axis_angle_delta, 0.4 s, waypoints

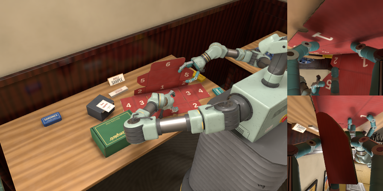R 504 11 934, 19 82 -53, -84 42 35, 72, tips 0 -42 146, 39 23 146, -40 22 146. L 446 137 815, 29 -69 -66, 60 67 -44, 73, tips 0 44 146, 39 -23 147, -39 -23 147. Base. Camera -305 853 1796, 61 -42 -67, -56 -83 0

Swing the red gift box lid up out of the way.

right position: 7.1 -2.0 0.8; rotation: 0.31 0.80 -0.52 25.1; gripper: 7.3; thumb: 0.0 -0.2 0.0; index: 0.0 0.0 0.0; middle: 0.0 0.0 0.0
left position: -0.3 -0.1 -1.0; rotation: -0.21 0.97 0.09 2.3; gripper: 8.0; thumb: 0.0 1.1 0.2; index: 0.0 0.0 0.0; middle: 0.0 0.0 0.0
base: 0.0 0.0 0.0
